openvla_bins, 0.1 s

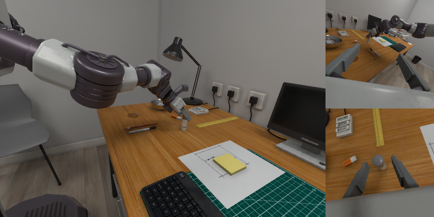R 106 38 718, 55 59 59, 52 31 -80, 60. L -374 -141 755, 92 24 -31, -37 25 -90, 104. Camera 348, 4 -94 -34

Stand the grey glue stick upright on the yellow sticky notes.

131 131 131 128 128 128 147 128 128 128 128 128 128 255
